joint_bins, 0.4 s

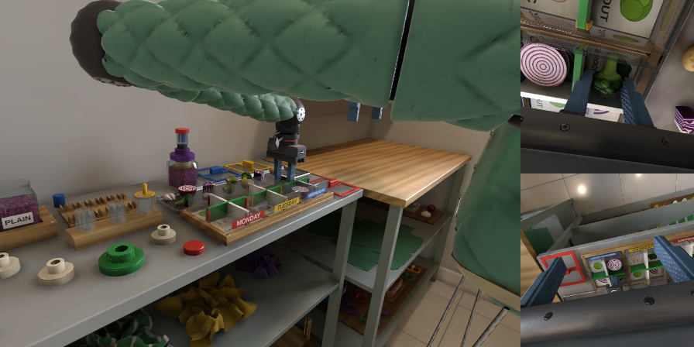R joints 98 38 -78 144 -73 95 -72, 410 -61 1109, 0 0 -100, 0 100 0, 110. L joints 92 21 -104 110 87 -77 -1, 642 -83 879, 0 0 -100, 100 0 0, 35. Torso joints 652. Base. Camera 112 603 1164, 65 -71 -29, -72 -69 6

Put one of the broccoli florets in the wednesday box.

128 128 128 128 128 128 128 255 128 128 128 128 128 128 128 91 128 128 128 128
